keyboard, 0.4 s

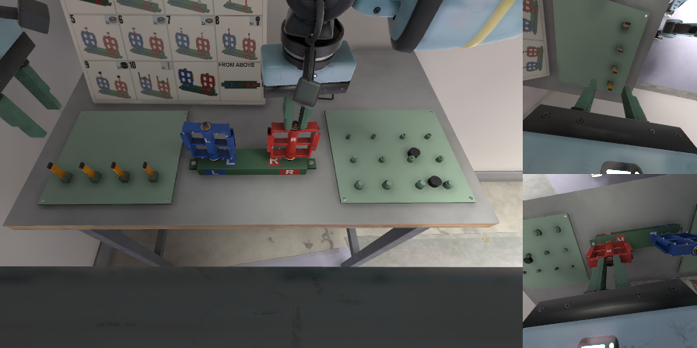R 56 311 280, -1 100 1, -100 -1 -9, 14. L -323 277 259, -1 100 0, 0 0 -100, 45. Base. Head 0 60. Camera 442, 0 87 50, 100 0 0

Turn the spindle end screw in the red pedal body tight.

R> e24 x14
